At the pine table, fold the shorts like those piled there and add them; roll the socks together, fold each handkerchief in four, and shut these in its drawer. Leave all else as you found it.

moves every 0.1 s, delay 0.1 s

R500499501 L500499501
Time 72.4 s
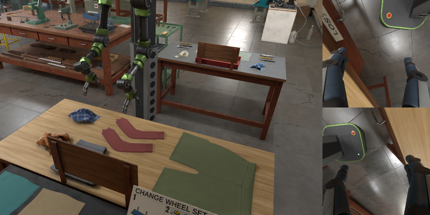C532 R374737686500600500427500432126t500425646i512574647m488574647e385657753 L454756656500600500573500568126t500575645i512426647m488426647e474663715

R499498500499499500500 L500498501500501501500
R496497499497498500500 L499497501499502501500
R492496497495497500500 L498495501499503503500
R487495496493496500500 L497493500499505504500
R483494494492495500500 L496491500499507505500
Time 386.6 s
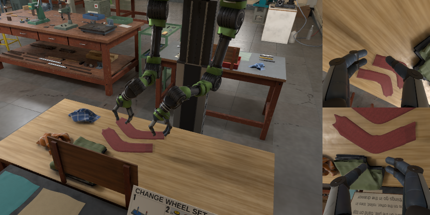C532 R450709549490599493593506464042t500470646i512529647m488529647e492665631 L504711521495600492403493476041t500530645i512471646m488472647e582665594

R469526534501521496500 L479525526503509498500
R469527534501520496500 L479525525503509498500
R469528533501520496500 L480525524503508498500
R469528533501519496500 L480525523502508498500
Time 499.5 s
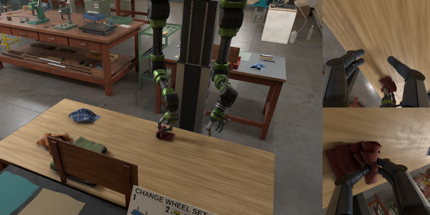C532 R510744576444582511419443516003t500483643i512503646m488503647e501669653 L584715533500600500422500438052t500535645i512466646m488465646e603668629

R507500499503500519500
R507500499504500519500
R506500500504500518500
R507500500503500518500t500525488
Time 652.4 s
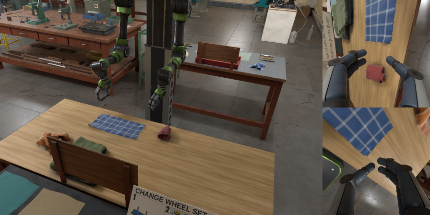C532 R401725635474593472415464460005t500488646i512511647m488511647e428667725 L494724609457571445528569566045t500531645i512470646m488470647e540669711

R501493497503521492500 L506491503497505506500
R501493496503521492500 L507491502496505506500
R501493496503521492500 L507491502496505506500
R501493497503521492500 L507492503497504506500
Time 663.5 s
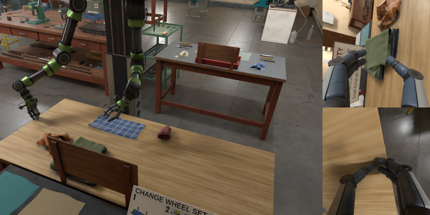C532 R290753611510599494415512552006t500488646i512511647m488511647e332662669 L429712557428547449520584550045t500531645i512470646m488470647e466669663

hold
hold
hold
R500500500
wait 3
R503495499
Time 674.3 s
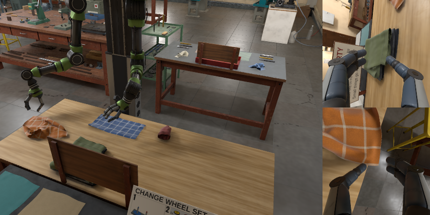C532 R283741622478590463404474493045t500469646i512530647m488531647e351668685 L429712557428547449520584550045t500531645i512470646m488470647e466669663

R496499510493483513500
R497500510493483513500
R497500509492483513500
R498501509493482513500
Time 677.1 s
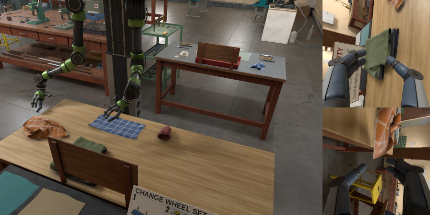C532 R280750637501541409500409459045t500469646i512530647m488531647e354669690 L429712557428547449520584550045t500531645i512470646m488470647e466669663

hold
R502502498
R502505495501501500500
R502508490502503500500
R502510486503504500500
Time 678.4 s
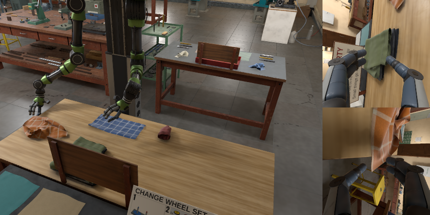C532 R281756620495546411497411454045t500469646i512530647m488531647e352669687 L429712557428547449520584550045t500531645i512470646m488470647e466669663

hold
R501499497
hold
hold
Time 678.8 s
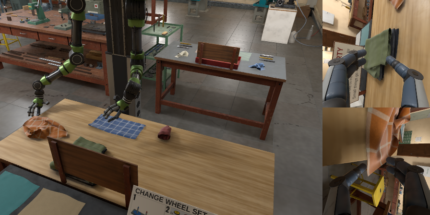C532 R281756618495546411497411454045t500469646i512530647m488531647e351669687 L429712557428547449520584550045t500531645i512470646m488470647e466669663

hold
Rt500505500i500494500m500495500
hold
Rt500505500m500495500
Rt500505500i500494500m500495500
Rt500505500i500494500m500495500
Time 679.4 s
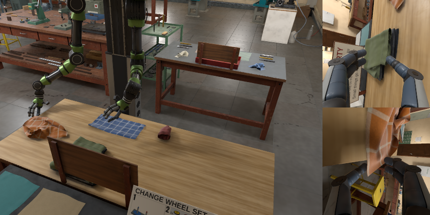C532 R281756618495546411497411454034t500474646i512525647m488526647e351669687 L429712557428547449520584550045t500531645i512470646m488470647e466669663

Rt500505500i500494500m500495500
Rt500505500i500494500m500495500
Rt500505500i500494500m500495500
Rt500505500i500494500m500495500
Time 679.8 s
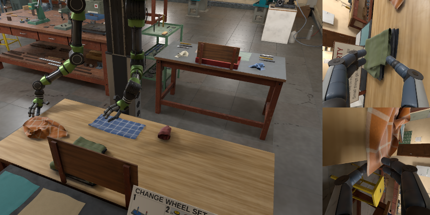C532 R281756618495546411497411454022t500480646i512518647m488520647e351669687 L429712557428547449520584550045t500531645i512470646m488470647e466669663

Rt500505500i500494500m500495500
Rt500505500i500494500m500495500
Rt500505500i500494500m500495500
Rt500505500i500494500m500495500
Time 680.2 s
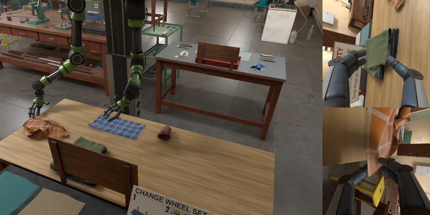C532 R281756618495546411497411454010t500486646i512511647m488514647e351669687 L429712557428547449520584550045t500531645i512470646m488470647e466669663

Rt500505500i500494500m500494500
Rt500505500i500494500m500494500
Rt500506500i500494500m500494500
Rt500506500i500495500m500494500
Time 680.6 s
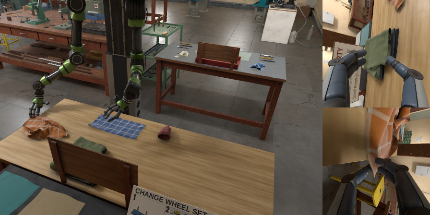C532 R281756618495546411497411454000t500492646i512505648m488508647e351669687 L429712557428547449520584550045t500531645i512470646m488470647e466669663

Rt500506500i500495499m500494500
Rt500503499m500498499
Rt500514493i500486494m500489495
Rt500524485i500478488m500481489
Rt500531480i500473484m500475486
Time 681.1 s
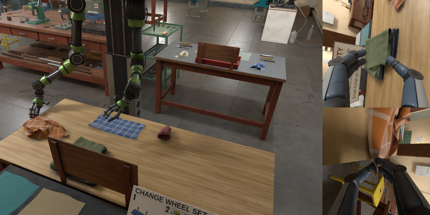C532 R281756618495546411497411454000t500494646i512504648m488505647e351669687 L429712557428547449520584550045t500531645i512470646m488470647e466669663

hold
Rt500529481
Rt500528481
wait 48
R502498500 L500499501
R502494500 L499499501501499501500
R503490499 L499499502502499502500
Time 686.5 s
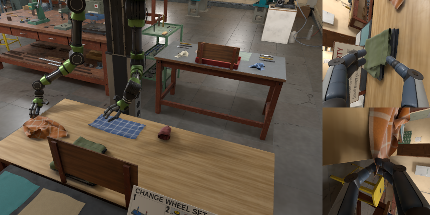C532 R281756618495546411497411454000t500496645i512503648m488503646e352669687 L429712557428547449520584550045t500531645i512470646m488470647e466669663

R503485499 L498498502502499503500
R503482498 L498498502502499504500
R504479496 L497497502503498504500
R506476495499501501500 L496497502504498504500
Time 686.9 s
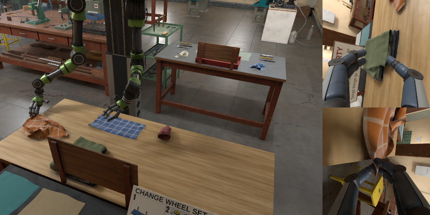C532 R282751617495546411497411454000t500496645i512503648m488503646e355669688 L428712557428546449516584553045t500531645i512470646m488470647e466669663

R508473493498502501500 L495497502504498505500
R512471490498503501500 L494497502504497506500
R514470487497504501500 L494497503505497506500
R518469485497505501500 L493496503506497507500
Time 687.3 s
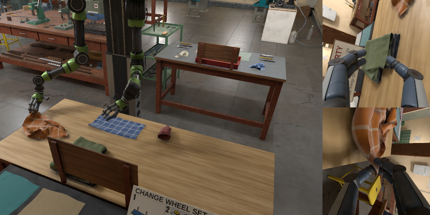C532 R285742614492545411497411455000t500496645i512503648m488503646e362669691 L426711558426544449509581557045t500531645i512470646m488470647e466669663

R521468483496505501500 L492496503506497507500
R523468481496505501500 L492496503506496508500
R524469479496505502500 L491495503506496508500
R525470479496505502500 L491495504506497508500
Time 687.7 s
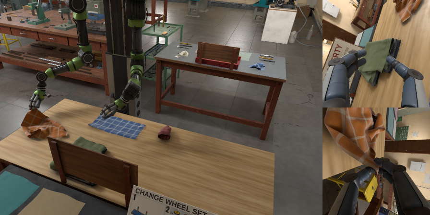C532 R292731608486542410495409459000t500496645i512503648m488503646e370669696 L423710559425542449500577563045t500531645i512470646m488470647e466669662

R526470478496505502500 L491495504506497508500
R526471478496505501500 L492496504506496508500
R525471478496505501500 L492496504507496508500
R524470478496505501500 L492496504507496508500
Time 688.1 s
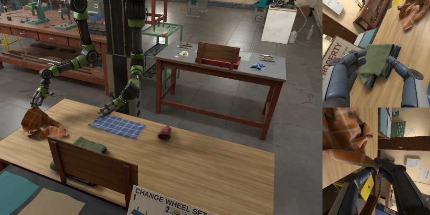C532 R300721599479538410495407462000t500496645i512503648m488503646e373668702 L420708560424539448490572569045t500531645i512470646m488470647e466669662

R524469479496505502500 L491495503506497508500
R523468478496506502500 L491495503506497508500
R523468478496506502500 L491495503506497508500
R523469478496506502500 L491496503506496508500
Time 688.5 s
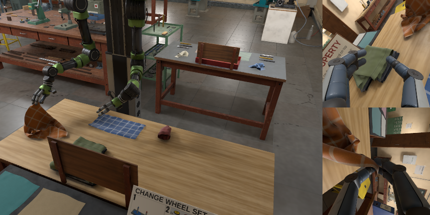C532 R308710591472534410494406467000t500496645i512503648m488503646e373668706 L417707560422536448480564574045t500531645i512470646m488470647e466669662

R522469478496507502500 L492496504506496508500
R522469477496507502500 L492496504506496508500
R522468477495507502500 L492495504507496508500
R522469477495506501500 L491495503506496508500
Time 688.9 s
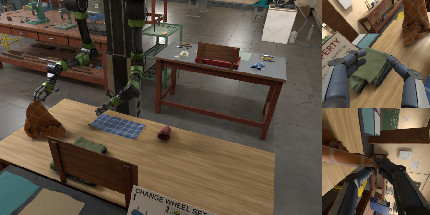C532 R315699583463529412494404471000t500497645i512503648m488503646e369668706 L414705561422533447471556577045t500531645i512470646m488470647e466669663

R521468476495506502500 L491495503506497508500
R521468476496507502500 L491496503506497509500
R521468476496507502500 L491496503506497509500
R520467477496507502500 L491496504506496508500
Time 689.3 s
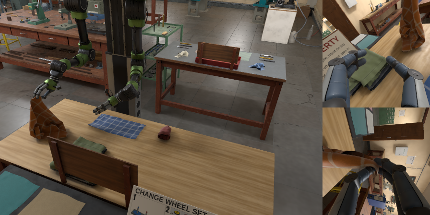C532 R322688575456524414494403476000t500497645i512503648m488503647e365669701 L410704562421529446463547580045t500531645i512470646m488470647e466669664

R519467477496506502500 L492495504506496508500
R519466478496507502500 L492495504506496508500
R519465478496507502500 L491495504507496508500
R518465479495507502500 L491496504507496508500
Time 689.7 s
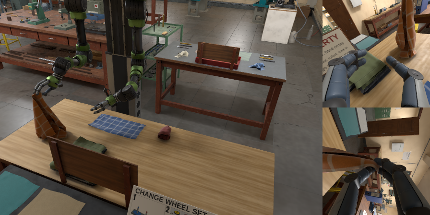C532 R329677566448519417495402481000t500497645i512503648m488504647e363669692 L407702563421526444455536581045t500531645i512470646m488470647e467668665

R516464480495508502500 L491496503506496508500
R515464480495508502500 L491496504506497508500
R515463480495509502500 L491495504506497508500
R514463481495509502500 L491495504506497508500
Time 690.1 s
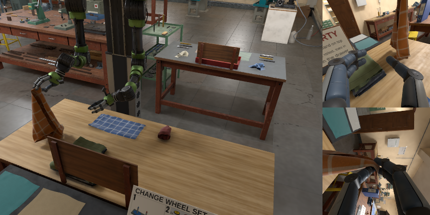C532 R334664559440513421496401487000t500497645i512503648m488504647e363669680 L404701564421523443448525582045t500531645i512470646m488470647e467668666

R513462481495509502500 L492495503506496508500
R512463483495508502500 L492496503506496508500
R511465484495508503500 L492496504506497507500
R509468486496507502500 L493496504505497506500
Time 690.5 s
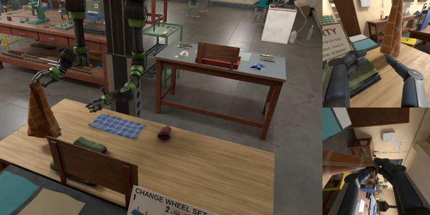C532 R338652552432507427497400493000t500497645i512503648m488504647e366666668 L401700565422520441443514581045t500531645i512470646m488470647e468668667

R507471487496507502500 L493496503504497506500
R506474489497506502500 L494497503503498505500
R505477491497505502500 L494497503503498505500
R504480493498504501500 L496498502503498504500
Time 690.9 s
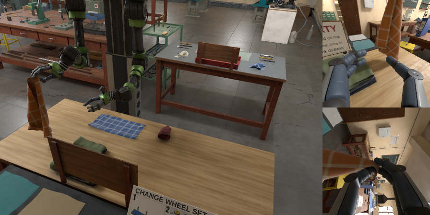C532 R341642547426502433499400498000t500497645i512503648m488504647e369663658 L399698565422518440440506579045t500531645i512470646m488470647e469668668

R503483494498504501500 L496498502503498503500
R503487496 L497498502502499502500
R502490497498502501500 L497498502501499502500
R501493499
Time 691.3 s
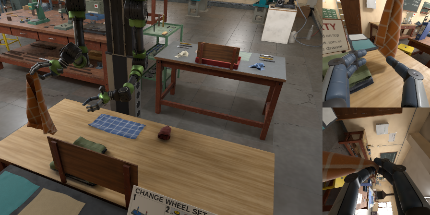C532 R342636545423500436501400500000t500497645i512503648m488504647e370661654 L397698566423518439438501578045t500531645i512470646m488470647e469668668

L499499502500500501500
hold
hold
hold
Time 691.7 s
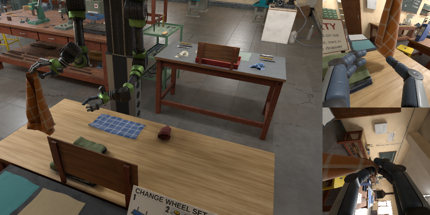C532 R342635544423499436501400501000t500497645i512503648m488504647e370661653 L397698566423517439438500578045t500531645i512470646m488470647e469668668

hold
hold
R499500502
hold
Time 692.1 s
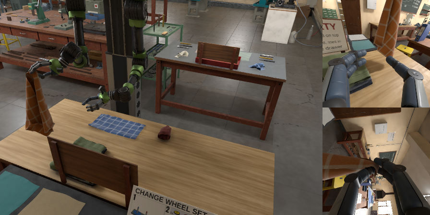C532 R342635544423499436501400501000t500497645i512503648m488504647e370661654 L397698566423517439438500578045t500531645i512470646m488470647e469668668

hold
R499499502
hold
hold
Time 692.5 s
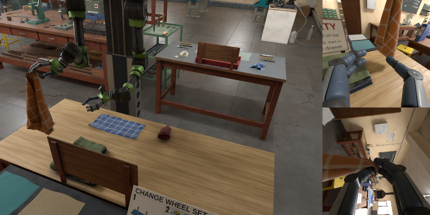C532 R342635544423499436501400501000t500497645i512503648m488504647e370661654 L397698566423517439438500578045t500531645i512470646m488470647e469668668

hold
hold
hold
B497498500
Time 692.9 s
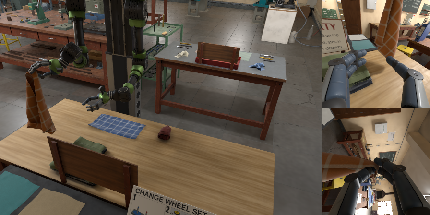C532 R342635544423499436501400501000t500497645i512503648m488504647e370661654 L397698566423517439438500578045t500531645i512470646m488470647e469668668

B490494500
B480489500
B470484500
B462479500
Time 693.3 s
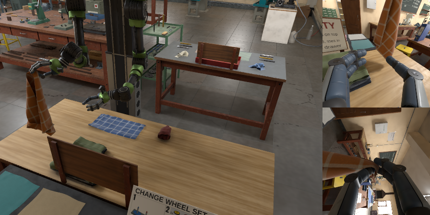C532 R341636550423499436501400500000t500497645i512503648m488504647e369661663 L396698571423517439438499578045t500531645i512470646m488470647e468668678

B455476500
B450473500
B446470500
B444469500
